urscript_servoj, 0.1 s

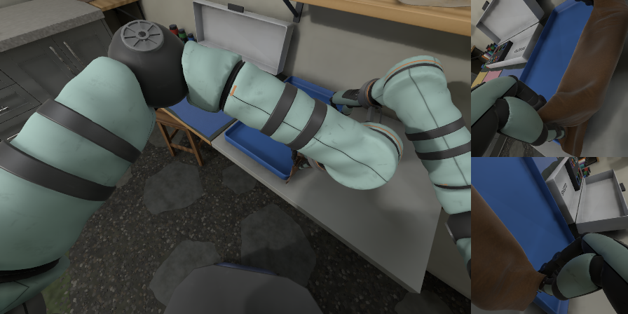R joints 57 44 -17 100 77 -99 17, 633 -220 87, 23 -24 -94, 71 71 -1, 0, tips 11 34 104, 19 42 106, 5 38 103. L joints 121 14 -90 96 112 -116 169, 457 -103 82, 0 0 -100, -92 -39 0, 1, tips 11 -29 105, 18 -42 105, 4 -43 106. Torso joints 141. Base. Head 9 41. Camera 213 11 455, 54 11 -83, 14 -99 -4
servoj([0.9981, 0.7747, -0.2909, 1.7537, 1.3483, -1.7286, 0.2885]) # right
rq_move(255) # right
set_thumb([0.011, 0.034, 0.104]) # right
set_index([0.019, 0.042, 0.106]) # right
set_middle([0.005, 0.038, 0.103]) # right
servoj([2.1160, 0.2483, -1.5737, 1.6735, 1.9569, -2.0307, 2.9476]) # left
rq_move(253) # left
set_thumb([0.011, -0.029, 0.105]) # left
set_index([0.018, -0.042, 0.105]) # left
set_middle([0.004, -0.043, 0.106]) # left
set_torso([0.141])
set_base([0.000, 0.000, 0.0000])
set_head([0.1489, 0.7194])

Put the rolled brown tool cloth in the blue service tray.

servoj([1.0270, 0.7442, -0.3085, 1.7055, 1.3342, -1.7072, 0.2562]) # right
set_thumb([0.016, 0.063, 0.089]) # right
set_index([0.015, 0.021, 0.095]) # right
set_middle([0.004, 0.033, 0.100]) # right
servoj([2.1033, 0.2761, -1.5839, 1.6800, 1.9425, -2.0250, 2.9407]) # left
rq_move(255) # left
set_thumb([0.017, -0.063, 0.089]) # left
set_index([0.015, -0.020, 0.093]) # left
set_middle([0.004, -0.032, 0.100]) # left
set_base([0.000, 0.000, 0.0004])
set_head([0.1471, 0.7196])
